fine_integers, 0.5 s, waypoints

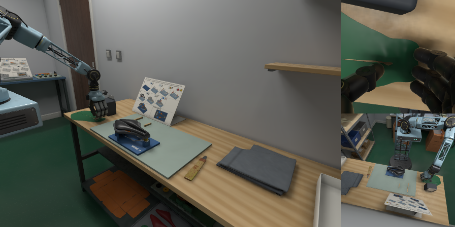R 660 323 44, 0 -2 -100, 1 -100 2, 43, tips 0 -35 176, 30 32 178, 0 32 178, -30 32 178. Base. Camera -36 -726 514, 79 50 -36, 55 -84 4
65965,32268,4426,31260,191,-64,4319,0,-3457,17572,3034,3198,17777,0,3193,17777,-3034,3248,17784,0,0,0

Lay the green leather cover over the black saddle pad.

66089,32290,2406,31256,189,-61,4400,0,-3476,17527,3034,3238,17786,0,3233,17785,-3034,3309,17801,0,0,-2
